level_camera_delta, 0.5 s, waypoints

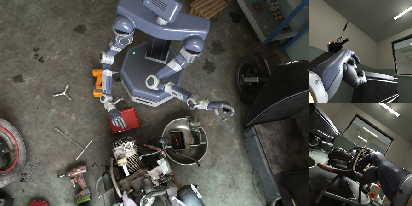R -61 1362 360, 44 54 -72, 24 -84 -49, 16, tips 15 32 125, 24 62 125, 6 63 125, -10 40 66, -22 39 60. L 511 964 315, 57 -4 -82, -40 86 -32, 12, tips 18 -28 106, 17 -66 108, 6 -43 74, -10 -40 66, -22 -39 60. Base. Camera 1641, 10 92 37, 99 -11 0

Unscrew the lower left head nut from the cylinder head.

R500470480491516485501t500500499i500500500m500499499r501500500l501500500 L501501499500500500501t500500500i500500500m500499499r500500500l500500500 B500500500
